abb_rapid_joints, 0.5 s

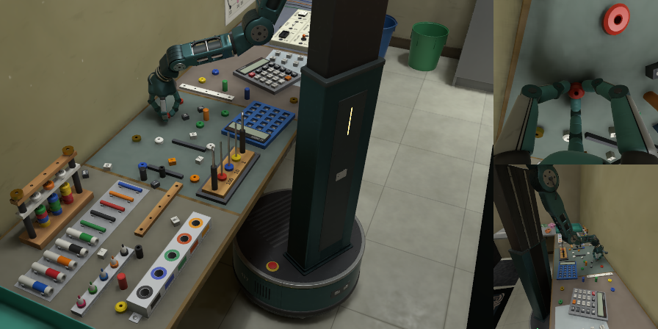R joints -61 17 61 -28 -46 -135, 323 368 16, 0 0 -100, -87 -50 0, 22, tips 0 -19 151, 17 10 151, -16 9 151. Torso joints 779. Base. Camera -1043 999 1008, 63 -45 -63, -58 -82 0
MoveAbsJ [-61.5,16.7,61.2,-28.0,-46.1,-134.6], vmax, fine, tool0;
g_MoveTo 21.6;
Set_thumb [0.0,-18.6,151.2];
Set_index [17.3,10.0,151.2];
Set_middle [-16.3,9.4,151.4];
Set_torso [778.9];
Set_base [0.0,0.0,0.0];

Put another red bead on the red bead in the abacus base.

MoveAbsJ [-61.5,16.9,60.7,-28.1,-45.9,-134.4], vmax, fine, tool0;
g_MoveTo 6.8;
Set_thumb [0.0,-6.7,146.0];
Set_index [2.5,1.6,143.3];
Set_middle [-1.0,0.8,143.0];
Set_torso [825.5];
